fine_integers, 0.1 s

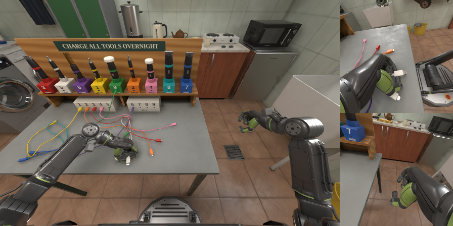R 447 -338 114, 17 42 -89, 96 -28 5, 17, tips 17 25 107, 17 69 107, 6 44 74, -10 40 66, -21 39 60. L 323 198 -4, -41 -18 -89, -34 94 -3, 7, tips 19 -29 106, 19 -60 109, 6 -43 74, -10 -40 66, -21 -39 59. Base. Head 0 46. Camera 101 0 556, 70 0 -72, 0 -100 0
44701,-33786,11423,-22583,-17202,-5913,1675,1733,2474,10666,1699,6926,10744,641,4372,7446,-986,3990,6603,-2110,3946,5976,32251,19761,-361,4514,-26478,1541,709,1904,-2946,10624,1855,-5994,10854,602,-4317,7379,-1005,-3973,6558,-2137,-3931,5929,0,0,0,5,8011

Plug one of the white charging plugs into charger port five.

44696,-33791,11420,-22578,-17194,-5907,1730,1744,2480,10665,1685,6928,10737,640,4384,7390,-994,3988,6555,-2159,3955,5902,32179,19648,-547,4471,-26475,1570,0,1955,-4505,9863,2157,-4555,9843,602,-4317,7129,-1005,-4023,6308,-2137,-3931,5729,6,7,0,-17,7997
